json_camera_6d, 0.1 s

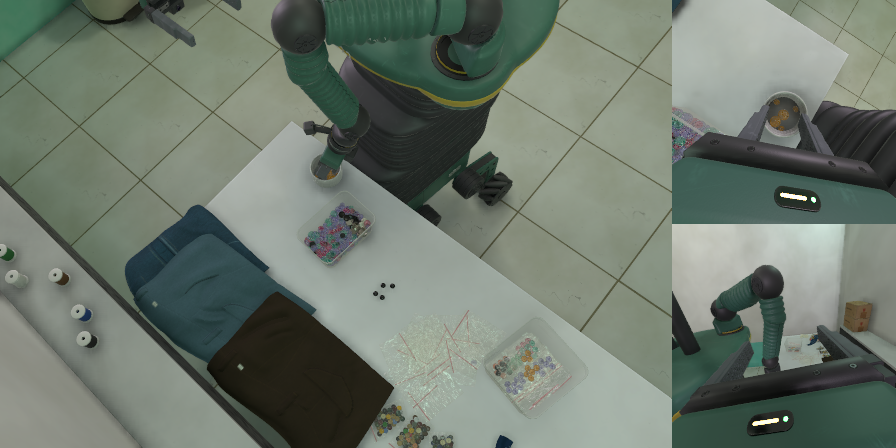R -232 -382 1104, 77 59 -25, -64 68 -35, 110. L -23 -152 1485, -23 25 94, 40 -86 32, 52. Camera 1367, -9 -39 -92
{"right": {"position": [-0.232, -0.382, 1.104], "rotation": [0.032, -0.429, -0.903, -0.640, 0.685, -0.348], "gripper": 0.110}, "left": {"position": [-0.023, -0.152, 1.485], "rotation": [-0.885, -0.455, -0.096, 0.404, -0.856, 0.323], "gripper": 0.052}}

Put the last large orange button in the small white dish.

{"right": {"position": [-0.232, -0.382, 1.104], "rotation": [0.034, -0.429, -0.903, -0.640, 0.684, -0.349], "gripper": 0.110}, "left": {"position": [-0.010, -0.156, 1.440], "rotation": [-0.868, -0.470, -0.161, 0.404, -0.856, 0.321], "gripper": 0.074}}
